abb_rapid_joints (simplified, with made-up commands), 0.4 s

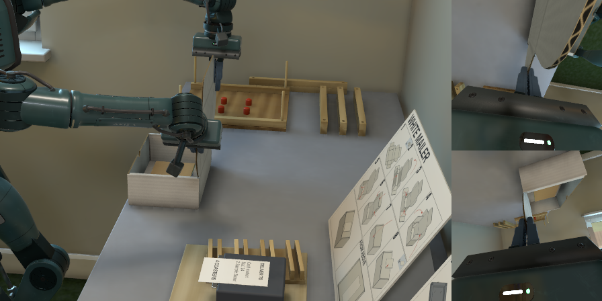R joints 84 39 -92 61 139 -68 -81, 584 -155 969, 0 77 -63, -100 1 2, 4. L joints 101 23 -103 62 -74 87 -54, 583 160 997, -3 -4 -100, -100 1 3, 2. Torso joints 393. Base. Camera 778 -1554 1575, -9 91 -40, 99 11 2
T_ROB_R: MoveAbsJ [83.7,39.1,-91.8,61.0,139.2,-68.4,-80.7], v10, fine, tool0;
T_ROB_R: g_MoveTo 4.2;
T_ROB_L: MoveAbsJ [100.7,23.3,-103.4,62.0,-74.2,86.7,-53.6], v10, fine, tool0;
T_ROB_L: g_MoveTo 1.5;
Set_torso [393.0];
Set_base [0.0,0.0,0.0];

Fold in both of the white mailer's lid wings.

T_ROB_R: MoveAbsJ [84.3,46.9,-93.5,76.3,134.8,-54.0,-69.1], v200, fine, tool0;
T_ROB_R: g_MoveTo 0.0;
T_ROB_L: MoveAbsJ [101.8,26.1,-104.0,68.5,-75.1,84.2,-40.5], v80, fine, tool0;
T_ROB_L: g_MoveTo 4.3;
Set_base [0.1,-0.1,0.0];
